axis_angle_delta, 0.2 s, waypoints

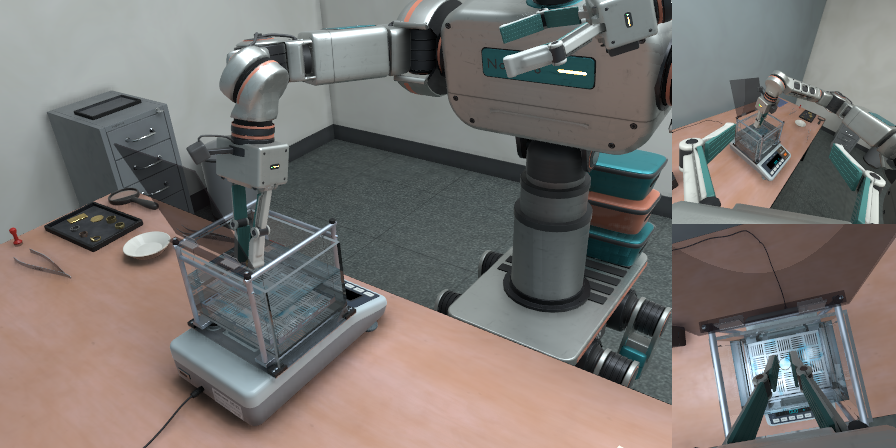R 709 -198 218, 27 0 -96, 0 -100 0, 20. L 427 74 485, 47 -83 -29, -87 -50 2, 144. Camera 1187 469 714, -62 -61 -50, -66 75 -10

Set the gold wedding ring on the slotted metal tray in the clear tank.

right position: 0.1 -0.1 -4.6; rotation: -0.16 -0.95 0.28 1.9; gripper: 1.4
left position: 0.0 0.0 0.0
